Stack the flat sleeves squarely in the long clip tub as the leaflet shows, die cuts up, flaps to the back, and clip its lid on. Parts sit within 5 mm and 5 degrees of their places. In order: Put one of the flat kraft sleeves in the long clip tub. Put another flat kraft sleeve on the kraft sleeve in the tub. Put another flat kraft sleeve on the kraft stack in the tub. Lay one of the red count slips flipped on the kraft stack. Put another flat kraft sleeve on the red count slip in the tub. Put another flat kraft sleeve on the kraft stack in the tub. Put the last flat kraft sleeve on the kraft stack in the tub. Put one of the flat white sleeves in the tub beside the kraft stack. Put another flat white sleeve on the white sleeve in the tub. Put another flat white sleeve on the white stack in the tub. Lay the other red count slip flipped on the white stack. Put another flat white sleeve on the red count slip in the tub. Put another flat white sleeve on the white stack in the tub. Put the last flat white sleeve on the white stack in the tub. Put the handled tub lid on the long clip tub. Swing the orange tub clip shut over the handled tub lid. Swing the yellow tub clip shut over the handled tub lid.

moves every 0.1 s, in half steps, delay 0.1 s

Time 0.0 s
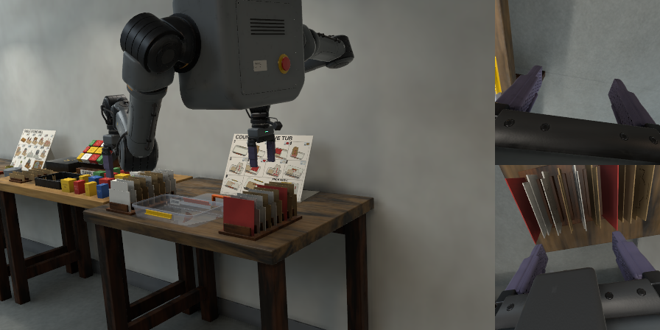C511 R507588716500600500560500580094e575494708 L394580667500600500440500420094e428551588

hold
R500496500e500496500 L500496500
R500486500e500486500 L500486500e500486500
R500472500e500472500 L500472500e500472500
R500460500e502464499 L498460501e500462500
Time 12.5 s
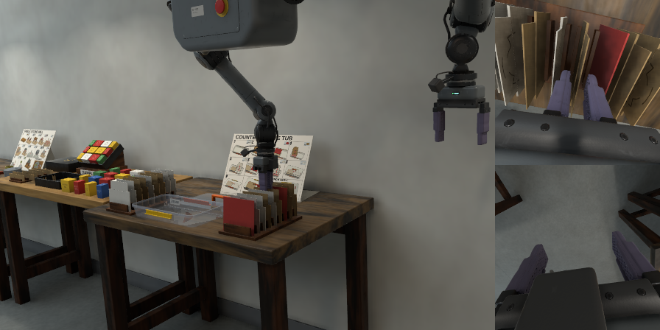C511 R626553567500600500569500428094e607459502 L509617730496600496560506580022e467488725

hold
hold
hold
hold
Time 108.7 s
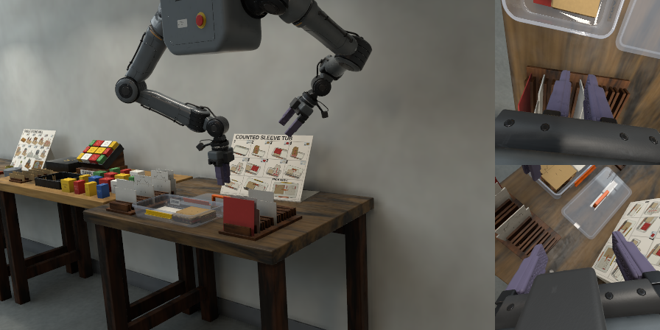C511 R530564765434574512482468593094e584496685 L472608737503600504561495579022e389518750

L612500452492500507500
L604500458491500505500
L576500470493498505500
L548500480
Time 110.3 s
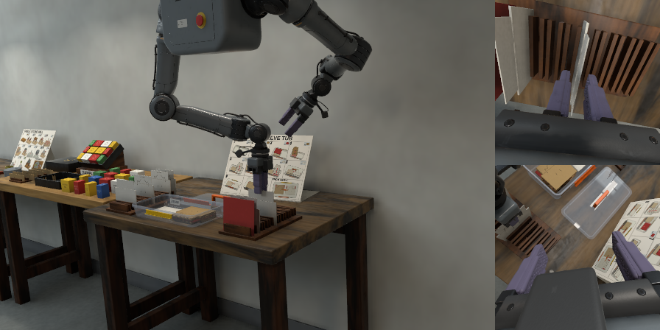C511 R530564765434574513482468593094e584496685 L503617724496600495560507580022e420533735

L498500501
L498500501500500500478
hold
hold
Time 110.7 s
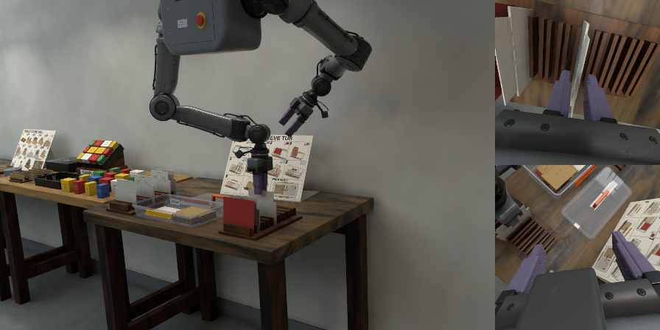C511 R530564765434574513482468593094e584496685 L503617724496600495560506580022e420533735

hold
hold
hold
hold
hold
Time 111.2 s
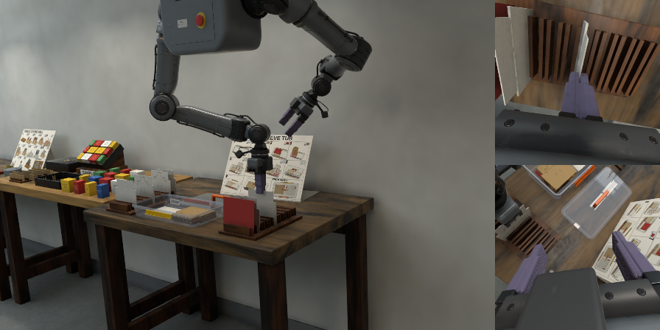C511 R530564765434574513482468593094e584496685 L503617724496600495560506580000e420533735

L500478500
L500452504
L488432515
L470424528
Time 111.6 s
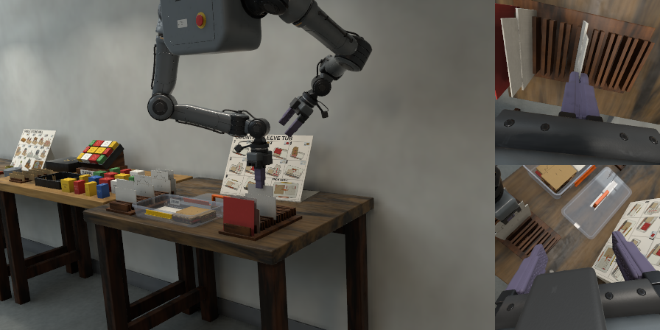C511 R530564765434574513482468593094e584496685 L503610724496600495560506580000e419533734

L440448550
L412480569
L397496579
L393500580
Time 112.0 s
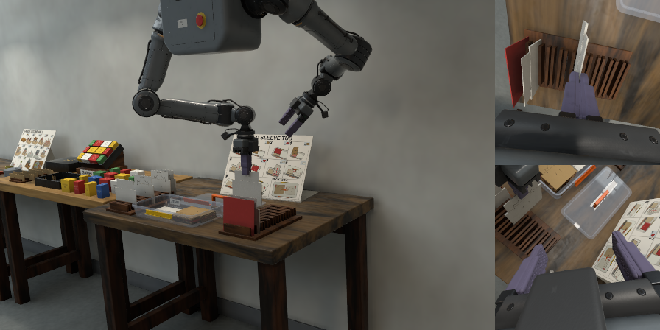C511 R530564765434574513483468593094e584496685 L488600737496600495560507580000e406528726

L394500582
L394500582
L392500582502500499500
L389500579505500496500e549486414
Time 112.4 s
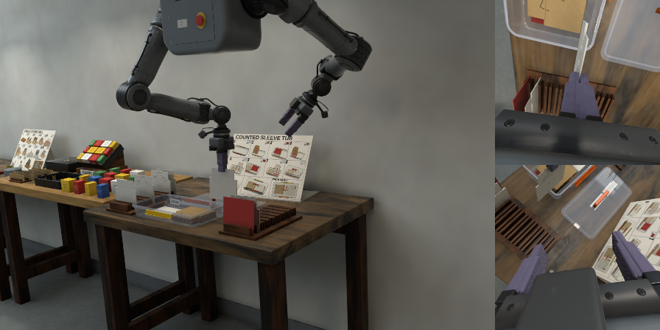C511 R530564765434574513482468593094e584496685 L464600755496600495560506579000e400520707

L380502568516502490500e519474436
L371502556525502482500e469458456
L362504549533500475500e434440465
L361506545538500471500e431432468
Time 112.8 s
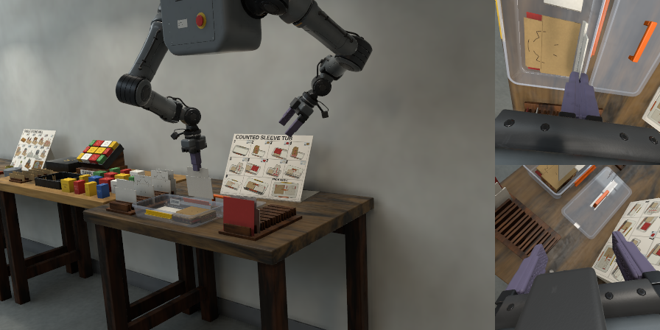C511 R530564765434574513483468593094e584496685 L437601769507599508561490579000e404515692

L363512540542500470500e447442477
L370518535543502467500e462462490
L395526522541502468500
L424532507538500471500
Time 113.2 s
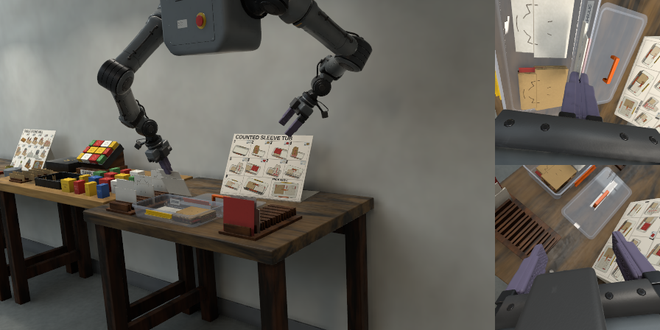C511 R530564765434574513483468593094e584496685 L408604777530588536555453569000e391503688

L457530494530498478500
L479522491519498487500
L493512494509500495500
hold
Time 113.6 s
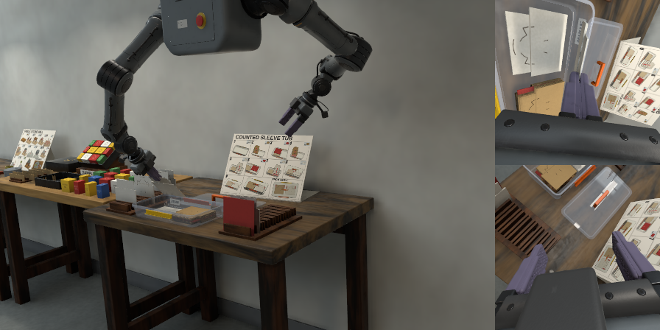C511 R530564765434574513482468593094e584496685 L400609776541575552546434559000e390504690

hold
hold
hold
L500524500
L500548500
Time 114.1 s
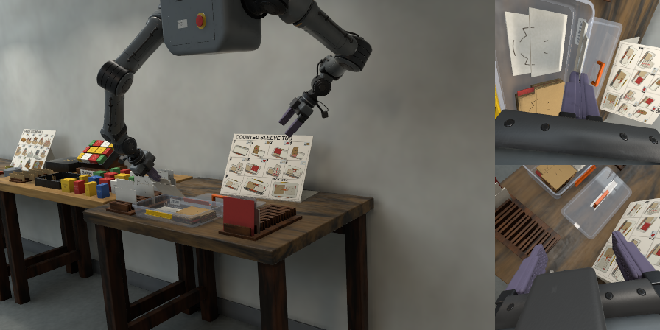C511 R530564765434574513482468593094e584496685 L400610776541575552547433558000e390504690

L501558502
L500554500500498500500
L498538501500498500500
L499524498500500500526
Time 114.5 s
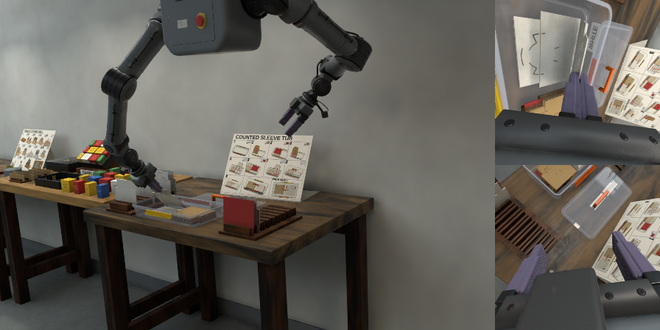C511 R530564765434574513482468593094e584496685 L400622776541574553546433558000e391510697

hold
L500502500
hold
hold
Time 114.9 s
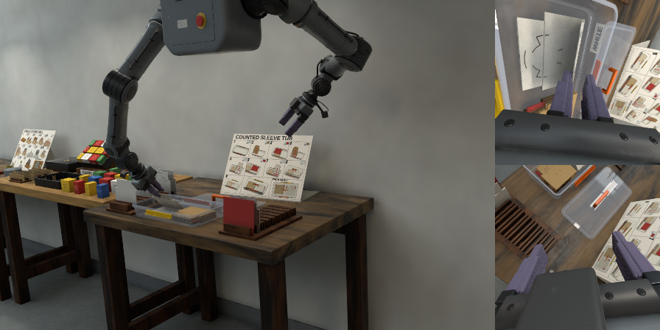C511 R530564765434574513482468593094e584496685 L400624776541574553546433558024e391511699

hold
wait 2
L489518487
L480536475498500501500
L480542475493500505500
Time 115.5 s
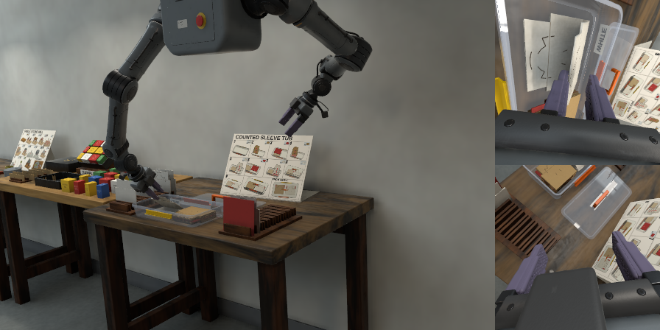C511 R530564765434574513482468593094e584496685 L398627774541574553546433558026e391511700

L486542484486500509500
L490540489478500516500e510512511
L495536493472500523500e512510504
L500532496469500526500
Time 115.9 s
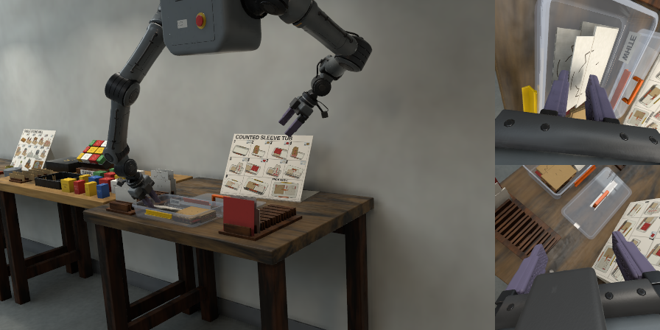C511 R530564765434574513482468593094e584496685 L395636771534584543552446566026e392514704

L497524497468500524500
L493496494480500516500
L494466489494500507496
L509454478495500504500
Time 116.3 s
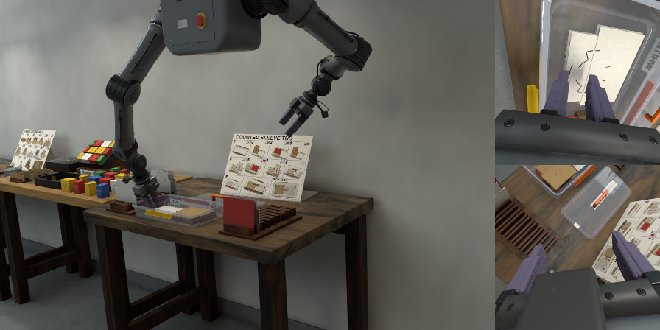C511 R530564765434574513482468593094e584496685 L394637770521594527558466574026e392515705

L535454472491500505500
L570458457489500506506e527478435
L594460438490500508500e544478424
L611460425490498508500e552472421
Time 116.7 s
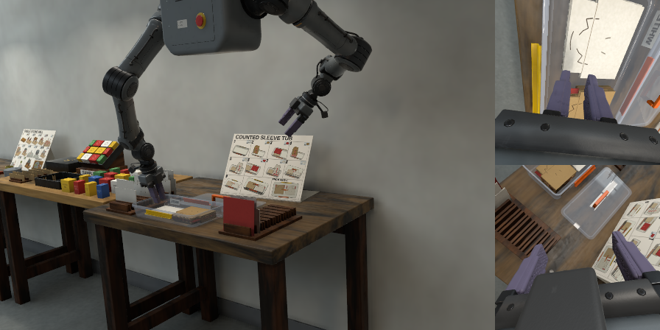C511 R529564765434574513482468593094e584496685 L404627761516596521560473576022e393509693

L615460426490498508500e539464432
L615460426489500506500e511460453
L615460424489500506500e487462475
L615460424490500508500e486474486
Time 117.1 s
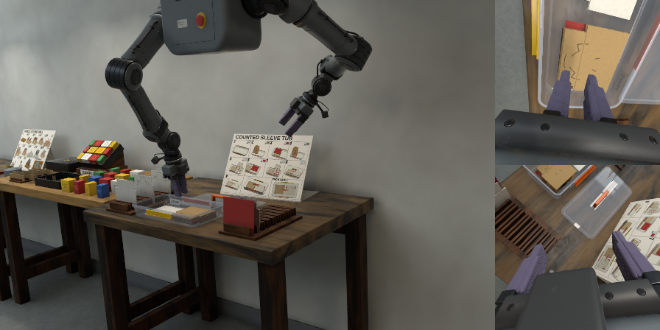C511 R530564765434574512482468593094e584496685 L430618745511599513560483578022e401501679

L617460423490500508500e492490496
L617464423490500508500e491512516
L614470422490500508500e512534521
L614482422490498508500e542554521
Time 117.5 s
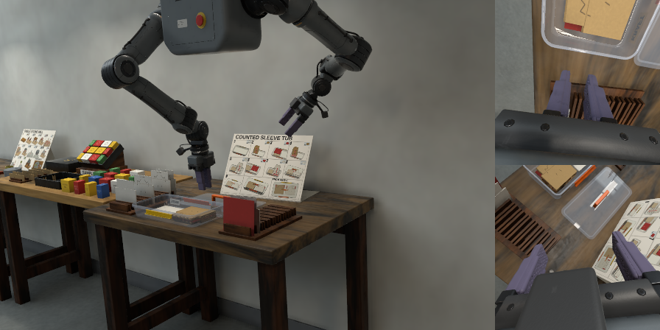C511 R530564765434574513482468593094e584496685 L455610727505600506561493579022e398499678

L616492421488498509500e557570534
L613498424488500509500e560582559
L603502432490500508500e563582573
L574502451494500507500e556562558
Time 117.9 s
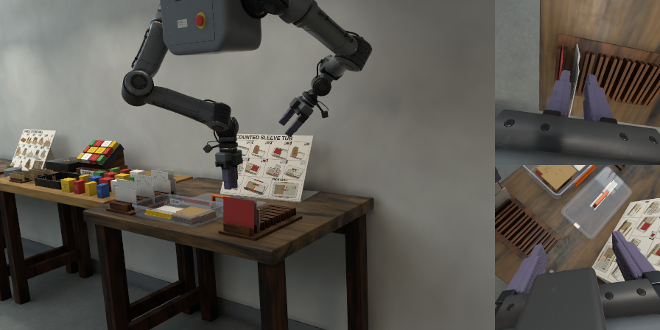C511 R530564765434574513482468593094e584496685 L480607710499600498561502579022e408513686

L545502473495500504500e545534528
L523502487
hold
hold
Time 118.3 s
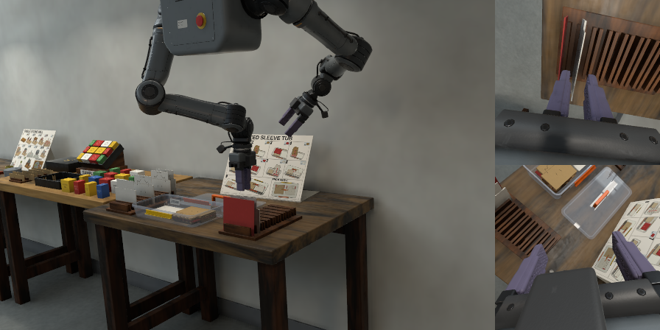C511 R530564765434574513482468593094e584497685 L489608704497600495561506579022e418522694

hold
hold
hold
L498520501501498502500
L497540499e500502506
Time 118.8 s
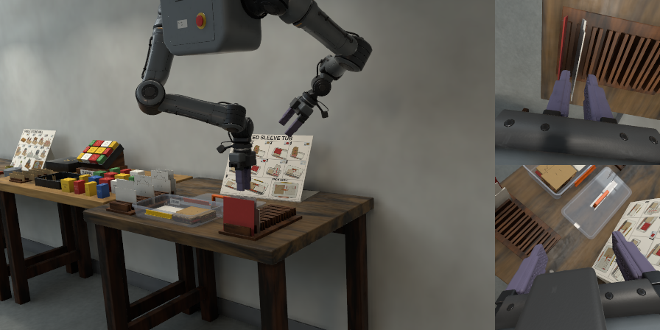C511 R530564765434574513482468593094e584496685 L489608704497600495561506579022e418522694

L497542497e494504513
L497534499e496502508
L499520498
hold
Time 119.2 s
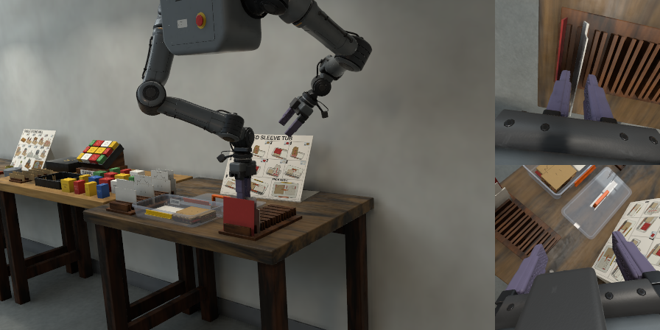C511 R530564765434574513482468593094e584496685 L488617704496600495560507580022e418522695

hold
L498500501500500500478
hold
hold
hold
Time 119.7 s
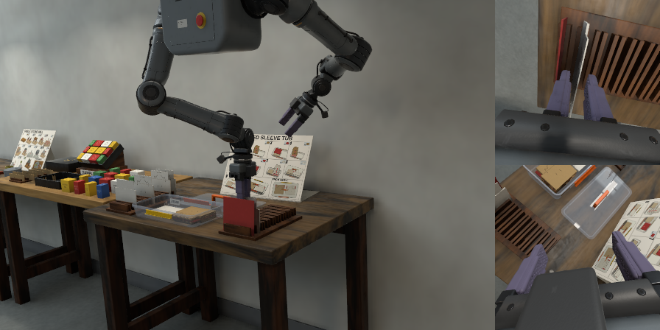C511 R530564765434574513482468593094e584496685 L488617704496600495560506580022e418522695

hold
hold
hold
hold
L503500501e494508517
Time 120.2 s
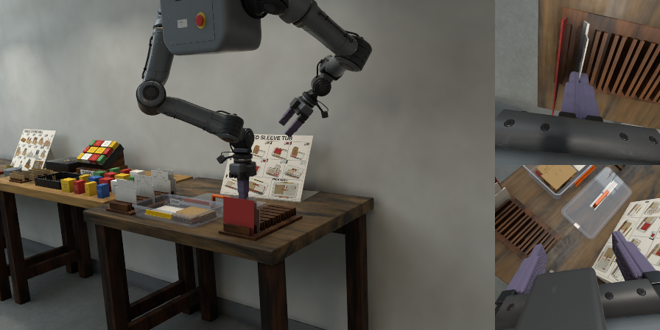C511 R530564765434574513482468593094e584496685 L488617704496600495560506580000e418522695

Le483520547
Le477524566
Le478522572
L501500502502500499500e481518571
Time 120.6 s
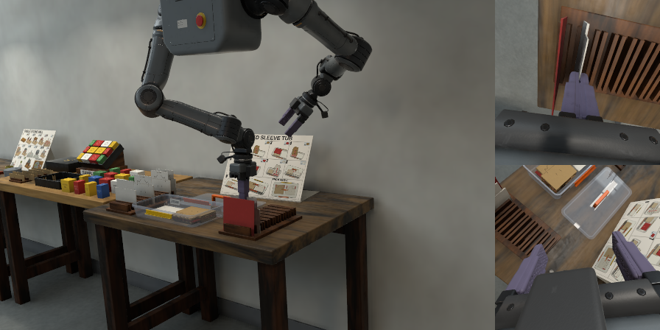C511 R529564765434574513483468593094e584496685 L488617704496600495560507580000e415526704

Le486516567
Le489512562
Le492510558
L501498502e495508555
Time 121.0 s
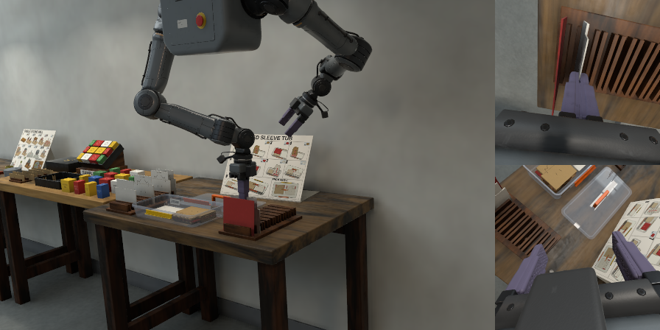C511 R530564765434574513483468593094e584496685 L488617704496600495560506580000e411529718

L501478502e494506553
L500454504e495502551
L490434514e485498559
L474424527
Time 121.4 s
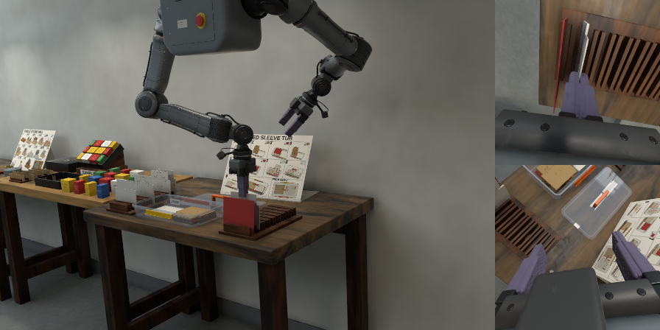C511 R530564765434574513483468593094e584496685 L488612704496600496560506580000e410530730

L441446549
L415476565
L404494569
L407500571
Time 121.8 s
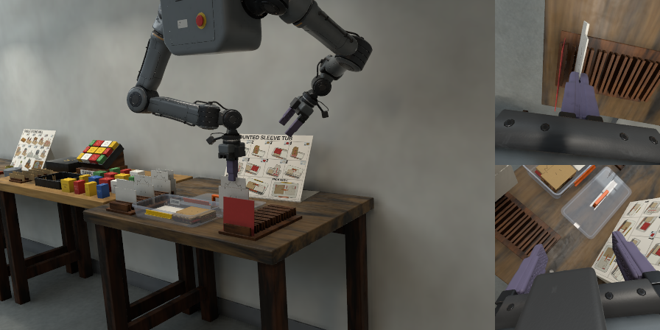C511 R530564765434574513483468593094e584496685 L477600714496600495560506580000e397524739

L409502572
L407502573502498499500e440420377
L407500573502492499500e473426369
L402500576506474498500e513438355
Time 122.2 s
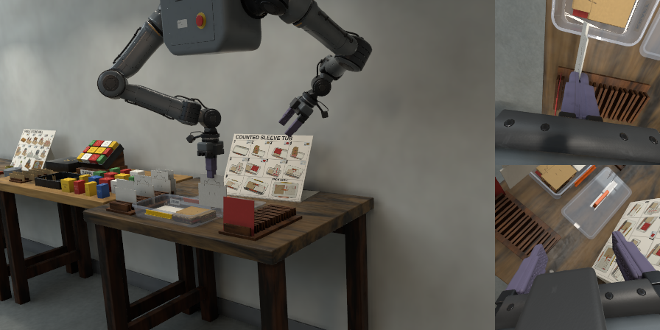C511 R530564765434574513483468593094e584496685 L457600730497600495560506580000e378508716

L397500579511456494500
L394498577514436491500
L395496579515418488500
L394492577513408484500
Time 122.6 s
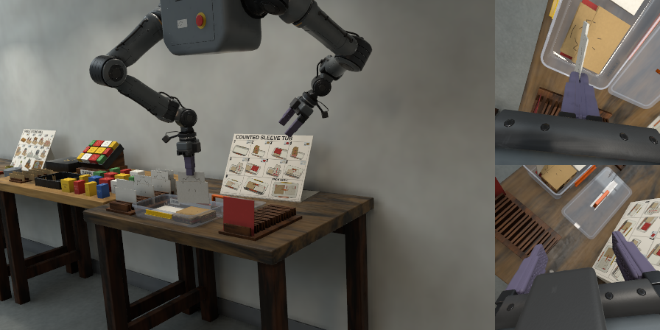C511 R530564765434574512483468593094e584496685 L435600747502600501531498595000e388498686

L393488580511406479500
L393488580510404475500
L399486578507402472500
L422488561503404467500
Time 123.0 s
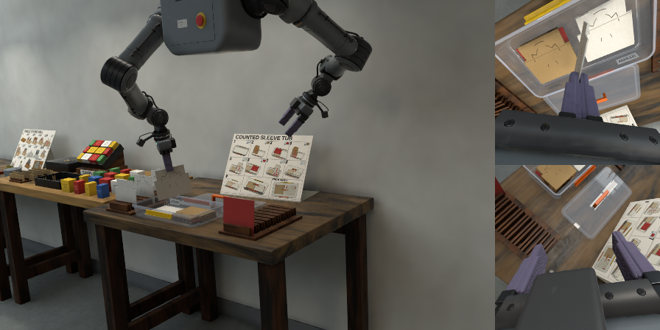C511 R530564765434574513483468593094e584496685 L411598764512598515460491591000e396502683

L448492543501406463500
L474498522499406462500
L493502509496408459500e535516491
L501510504493410453500e534516494
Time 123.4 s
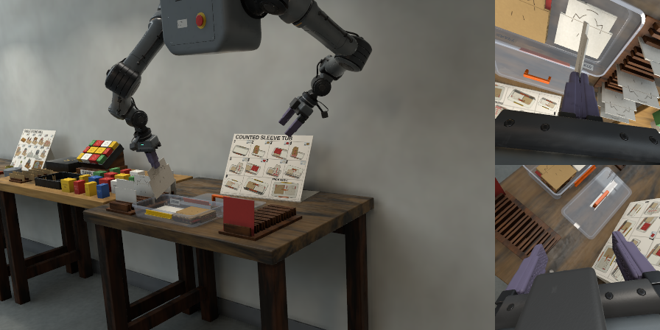C511 R529564765434574513483468593094e584496685 L399596774522593529409509541000e399507685

L501518504493412452500e522510496
L504526505490416448500e507506502
L501532502486420445500e503510509
L501538504487430447500e513522517
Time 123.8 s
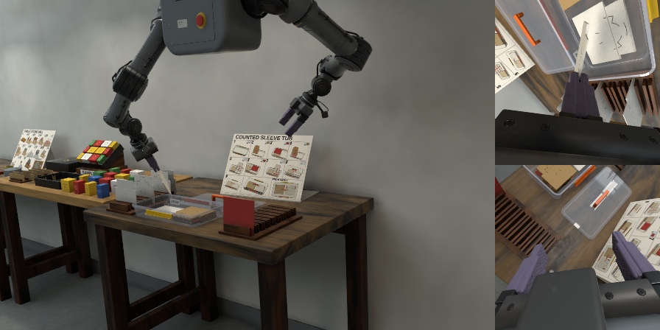C511 R530564765434574513482468593094e584496685 L399600775532585541414544476000e404509685

L504542505492444454500e517528524
L504534505497464469500
L501522502501484485500
L498510501
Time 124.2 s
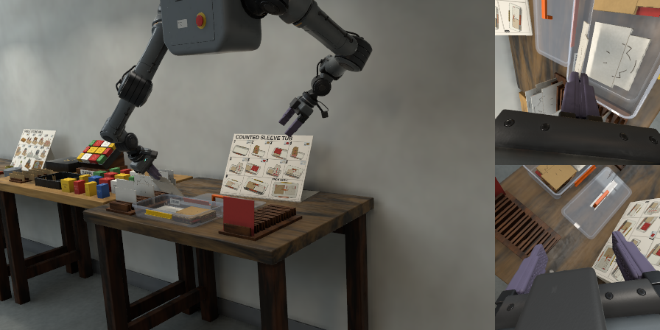C511 R530564765434574513482468593094e584496685 L400608776540576552451565443000e406514689

L498502501499500498500
hold
hold
L499524498
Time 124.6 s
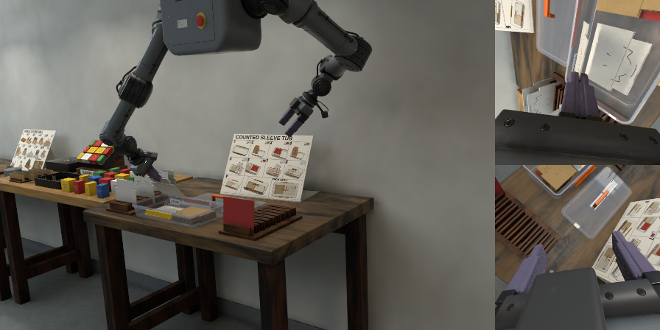C511 R530564765434574513483468593094e584496685 L400609776541574553454567442000e406515690

L499546496
L499554498
L497552499
L497538499
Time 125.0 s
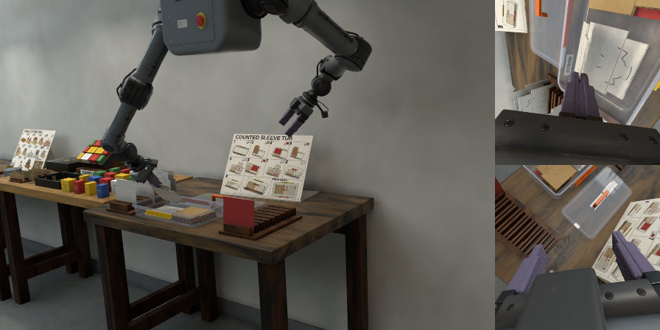C511 R530564765434574513482468593094e584496685 L400617776542574552454567442000e405517695

L499522498500500500526
L499510498
hold
L501500502
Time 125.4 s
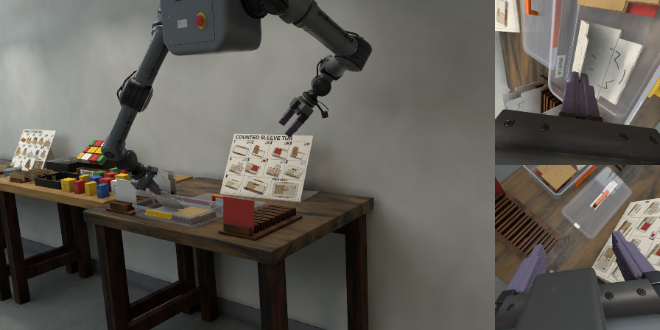C511 R530564765434574513482468593094e584496685 L399623775542574553454567442001e404519699

hold
hold
hold
hold
L489520487
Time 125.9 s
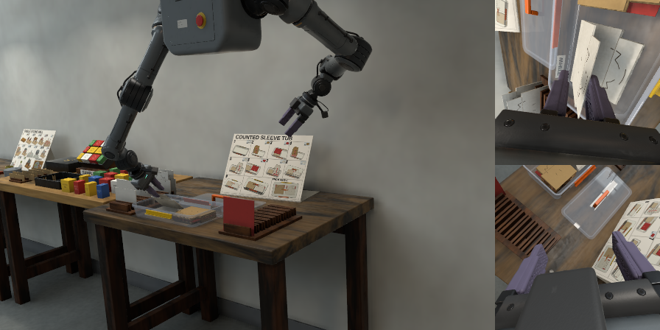C511 R530564765434574513483468593094e584496685 L399623776542574553454567442026e404519699

L481538477499500503500
L481542477494500507500
L487542481486500509500
L491540486478500516500
